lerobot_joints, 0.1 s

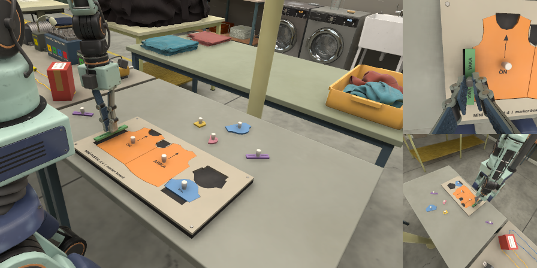R joints -36 37 -7 134 -11 13 25, 327 126 47, 2 -13 -99, 26 -96 13, 12. Torso joints 387. Base. Camera -113 -548 498, 68 51 -52, 63 -77 7
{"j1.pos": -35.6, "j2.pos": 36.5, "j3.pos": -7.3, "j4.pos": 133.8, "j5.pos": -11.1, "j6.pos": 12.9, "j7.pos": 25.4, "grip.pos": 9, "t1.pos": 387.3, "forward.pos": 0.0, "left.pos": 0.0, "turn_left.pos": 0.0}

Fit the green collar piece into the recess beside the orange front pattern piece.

{"j1.pos": -35.9, "j2.pos": 38.0, "j3.pos": -7.3, "j4.pos": 133.4, "j5.pos": -11.2, "j6.pos": 11.8, "j7.pos": 25.4, "grip.pos": 0, "t1.pos": 387.3, "forward.pos": 0.0, "left.pos": 0.2, "turn_left.pos": 0.0}
